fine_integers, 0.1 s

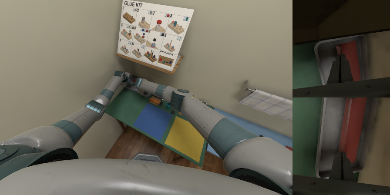R 763 76 41, 52 -12 -85, 78 -33 53, 2. L 830 233 43, 51 -16 -85, 78 -34 53, 2. Base. Head 6 54. Camera 130 9 799, 58 6 -81, 10 -100 0
76330,7611,4139,22158,15113,5214,214,82951,23258,4278,22144,14812,4827,244,0,0,0,992,9474

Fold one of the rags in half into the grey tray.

75081,8074,3011,22515,15350,4836,60,81762,23886,3140,22508,15168,4536,490,0,5,3,991,9472
